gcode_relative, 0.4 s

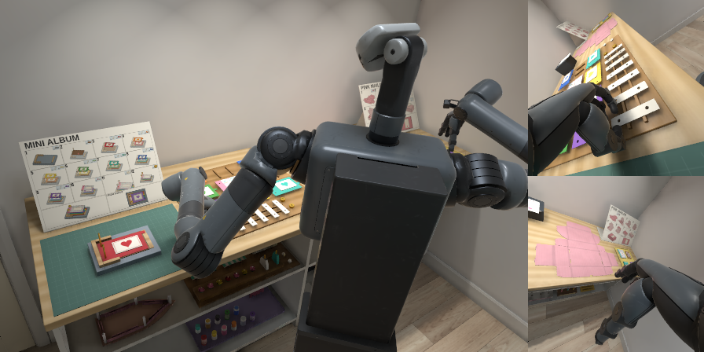R 538 -282 338, 0 0 -100, 100 0 0, 96, tips 17 -13 122, 29 106 123, 6 107 125, -18 107 121. L 253 465 14, 0 0 -100, -84 55 0, 12, tips 18 -27 107, 26 -66 109, 6 -44 75, -13 -40 67. Base. Camera -700 115 847, 84 15 -52, 21 -97 7

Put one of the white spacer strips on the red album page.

T2 G91 G1 X0.0 Y0.0 Z0.0 A0.0 B0.0 C0.0 S4.6
T2 M100 (thumb) 0.1 -5.3 0.0
T2 M100 (index) 0.0 6.0 0.1
